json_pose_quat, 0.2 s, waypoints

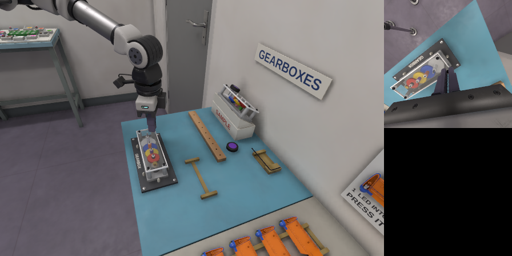R 608 -203 65, 0 0 -100, 90 44 0, 5. Base. Camera 241 -512 444, 70 33 -63, 47 -88 5
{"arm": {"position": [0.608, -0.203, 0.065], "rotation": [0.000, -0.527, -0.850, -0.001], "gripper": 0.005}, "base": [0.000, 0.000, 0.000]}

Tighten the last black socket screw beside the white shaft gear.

{"arm": {"position": [0.608, -0.203, 0.066], "rotation": [0.000, -0.618, -0.786, -0.001], "gripper": 0.015}}
